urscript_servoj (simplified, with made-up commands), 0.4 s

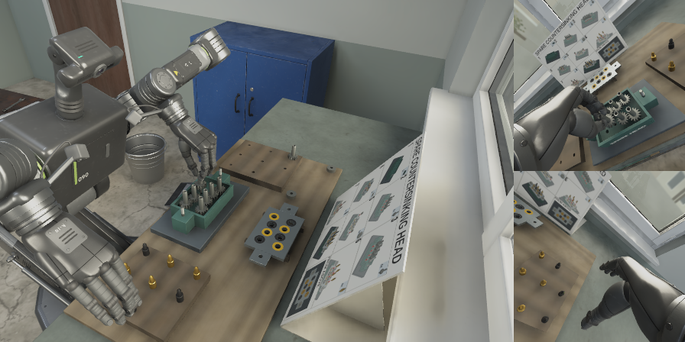R joints 143 63 -89 95 -91 90 -148, 550 -354 165, 0 0 -100, 100 -1 0, 96, tips 15 -12 123, 21 106 124, 4 106 125, -13 107 122, -28 104 102. L joints 148 23 -95 111 89 -85 87, 487 13 117, 6 0 -100, -100 2 -6, 3, tips 15 -38 124, 24 -58 126, 7 -54 125, -10 -41 61, -21 -40 56. Torso joints 107. Base. Camera 875 -550 633, -31 74 -60, 91 42 5
right: servoj([2.4893, 1.1037, -1.5527, 1.6508, -1.5866, 1.5685, -2.5891])
right: rq_move(0)
right: set_thumb([0.015, -0.012, 0.123])
right: set_index([0.021, 0.106, 0.124])
right: set_middle([0.004, 0.106, 0.125])
right: set_ring([-0.013, 0.107, 0.122])
right: set_little([-0.028, 0.104, 0.102])
left: servoj([2.5797, 0.4012, -1.6567, 1.9340, 1.5452, -1.4777, 1.5234])
left: rq_move(247)
left: set_thumb([0.015, -0.038, 0.124])
left: set_index([0.024, -0.058, 0.126])
left: set_middle([0.007, -0.054, 0.125])
left: set_ring([-0.010, -0.041, 0.061])
left: set_little([-0.021, -0.040, 0.056])
set_torso([0.107])
set_base([0.000, 0.000, 0.0000])

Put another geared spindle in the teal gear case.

left: servoj([2.5794, 0.4031, -1.6603, 1.9487, 1.5317, -1.4769, 1.5350])
left: rq_move(255)
left: set_thumb([0.016, -0.042, 0.123])
left: set_index([0.024, -0.054, 0.124])
left: set_middle([0.007, -0.053, 0.125])
set_base([0.000, 0.000, -0.0002])
